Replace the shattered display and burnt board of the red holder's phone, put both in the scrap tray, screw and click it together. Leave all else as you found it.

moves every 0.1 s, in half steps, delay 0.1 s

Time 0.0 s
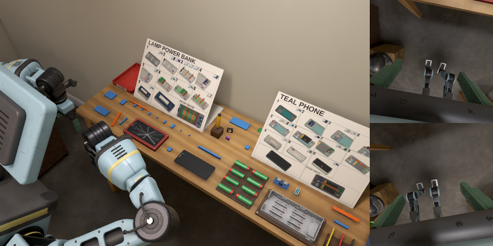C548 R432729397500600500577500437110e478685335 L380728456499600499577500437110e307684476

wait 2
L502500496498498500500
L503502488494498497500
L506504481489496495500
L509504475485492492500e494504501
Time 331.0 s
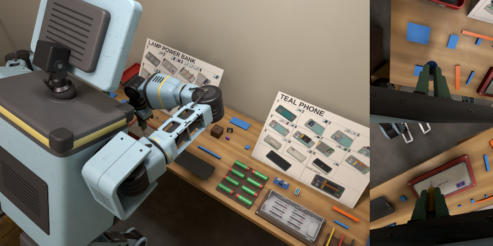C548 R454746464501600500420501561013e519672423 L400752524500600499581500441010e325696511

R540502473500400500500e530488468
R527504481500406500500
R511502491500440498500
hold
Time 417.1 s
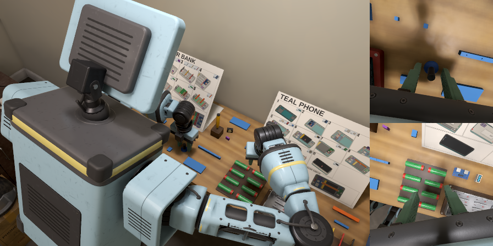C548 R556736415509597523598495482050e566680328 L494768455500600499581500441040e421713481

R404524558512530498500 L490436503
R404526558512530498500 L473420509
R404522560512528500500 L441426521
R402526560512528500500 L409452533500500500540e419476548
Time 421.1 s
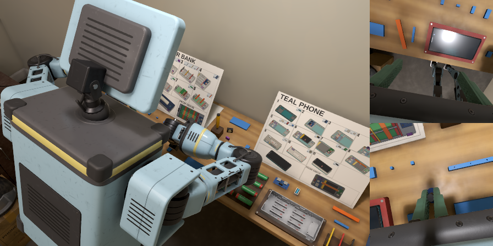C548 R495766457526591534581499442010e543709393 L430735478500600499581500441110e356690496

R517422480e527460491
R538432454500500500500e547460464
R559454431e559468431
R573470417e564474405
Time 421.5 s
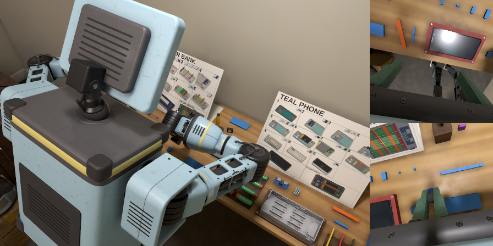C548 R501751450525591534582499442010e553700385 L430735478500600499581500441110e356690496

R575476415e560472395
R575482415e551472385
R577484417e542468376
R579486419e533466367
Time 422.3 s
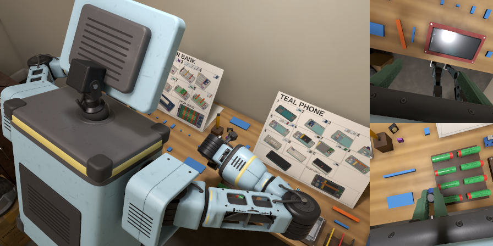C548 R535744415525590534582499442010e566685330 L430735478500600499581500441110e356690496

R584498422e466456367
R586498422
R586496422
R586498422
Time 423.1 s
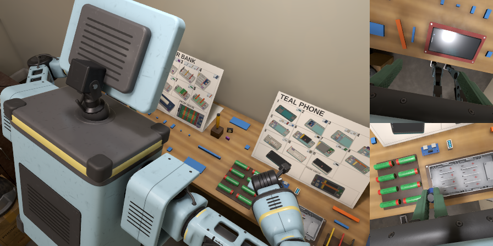C548 R569743384525591534582499442010e549671291 L430735478500600499581500441110e356690496

R538498467e480494479
R518500482e489498489
Re498498500
hold
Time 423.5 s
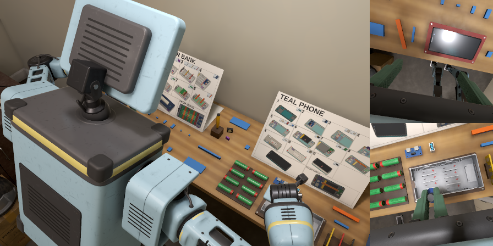C548 R577743376525591534582499442010e544669286 L430735478500600499581500441110e356690496

hold
hold
B502497500
B504491500
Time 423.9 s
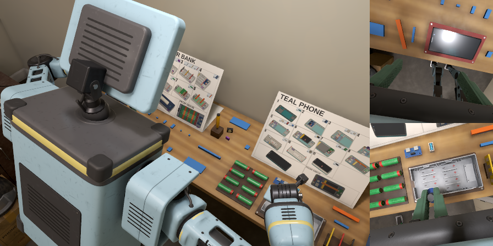C548 R577743376525591534582499442010e544669286 L430735478500600499581500441110e356690496

B507485500
L504500499 B510479501
B513474501
B514470501
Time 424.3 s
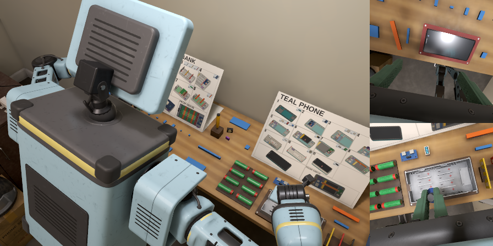C548 R583743375525591534582499442010e550669285 L436735477500600499581500441110e362690495

B516467500
B517465500
B517464501
B516465501
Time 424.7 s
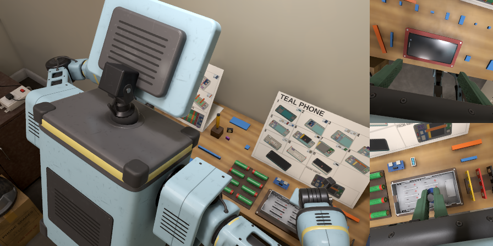C548 R599743372525591534582499442010e566669283 L451735474500600499581500441110e377690492

B515467501
B514470500
B513474500
B511478500
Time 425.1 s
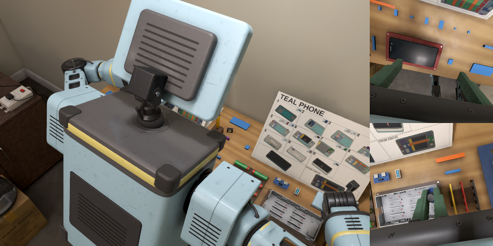C548 R614743369525591534582499443010e581669280 L467735471500600499581500442110e392690489

B508483501
B505490501
R498498500
hold
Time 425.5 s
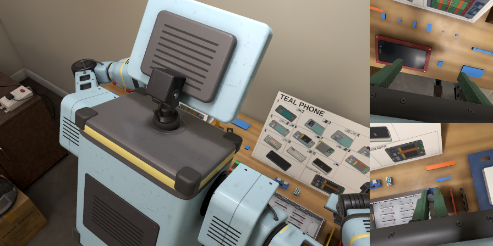C548 R623743368525591534582499443010e590669279 L475735470499600499581500442110e401690487

hold
hold
hold
R518502498
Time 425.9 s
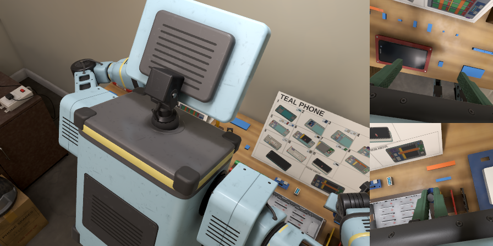C548 R622743369525591534582499443010e590669279 L474735470500600499581500442110e400690488

R539500497
R566502492
R588502489
R602504489500502498500
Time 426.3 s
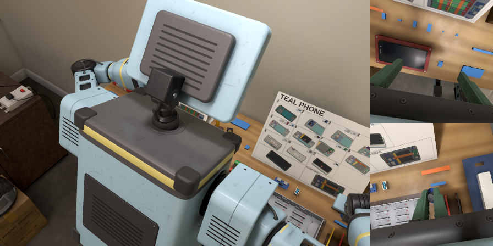C548 R633744367525591534582499443010e592669281 L474735470500600499581500442110e400690487

R610506492
R610512504
R606520521
R595530544
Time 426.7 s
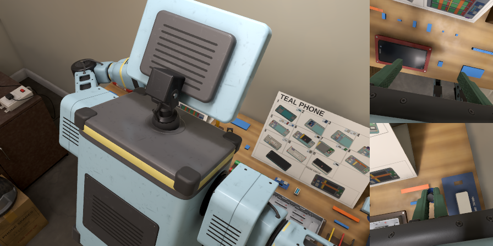C548 R656746367525591534582499442010e600674291 L474735470500600499581500442110e400690487

R583540561
R567550563
R552554555e532532583
R531550538
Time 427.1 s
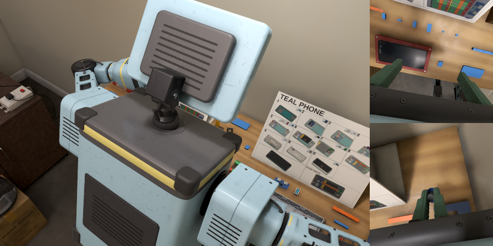C548 R672755379525591534582500443010e609682309 L475735470500600499581500442110e400690488

R516538520
R503524506500502500500
R500508502
hold
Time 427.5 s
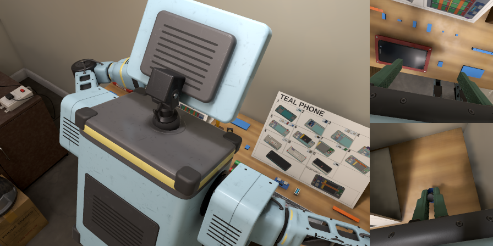C548 R676762383525591534581499442010e610684314 L475735470500600499581500442110e400690488

hold
hold
R502510500
R504520499
R504526501
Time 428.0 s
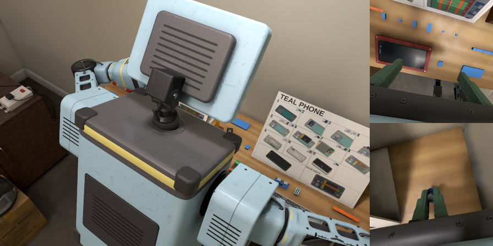C548 R676764383525591534581499442010e610685315 L474735470500600499581500442110e400690488

R504522501
R502518500
R500512500
R500508500
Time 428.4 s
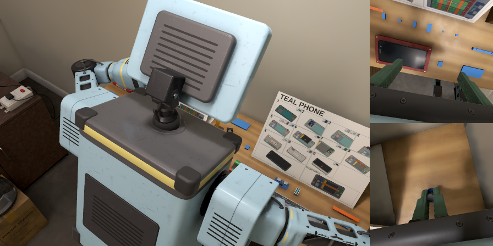C548 R676768384525591534581499442010e610687317 L475735470500600499581500442110e400690488

hold
hold
R500502500500500500530
hold
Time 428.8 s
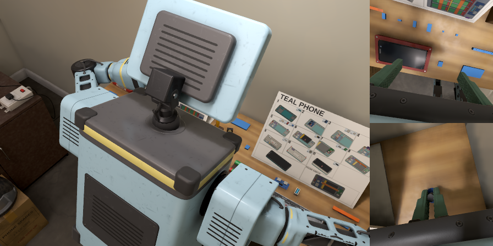C548 R676768383525591534581499442020e610687317 L474735470500600499581500442110e400690488

R500500500
hold
hold
hold
hold
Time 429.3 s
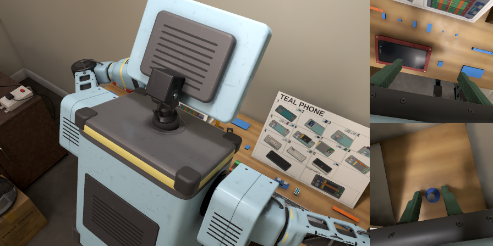C548 R676768383525591534581499442040e610687317 L475735470500600499581500442110e400690488

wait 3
R498492498
R497480496
R491460489
R484442482
R472434470
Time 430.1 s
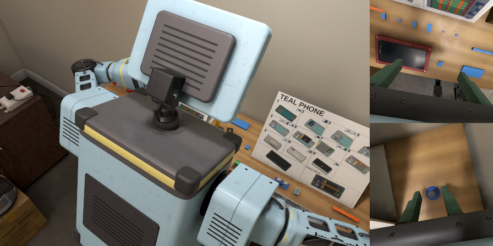C548 R675762382525591534581499442040e609683311 L475735470500600499581500442110e400690488

R453438456
R442444446
R435450441500498500500
R435456443500498500540
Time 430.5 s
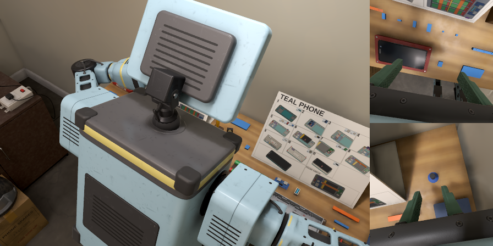C548 R665749372526590534581499442040e602675294 L475735470500600499581500442110e400690488

R440460448
R453468460500500502500
R466478469
R480488481
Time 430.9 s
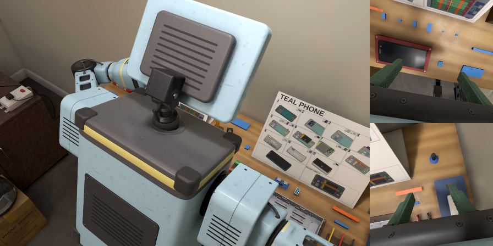C548 R654741362526590534581499442081e594670283 L474735470500600499581500442110e400690488

R493494493
R498498500
hold
hold
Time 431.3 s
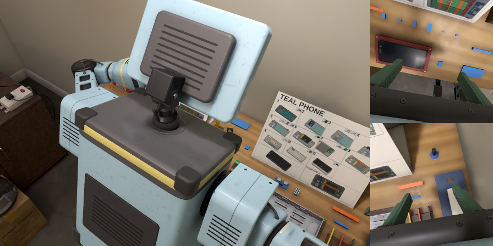C548 R652740360525591534581499442080e593669282 L474735470500600499581500442110e400690488

hold
hold
hold
hold
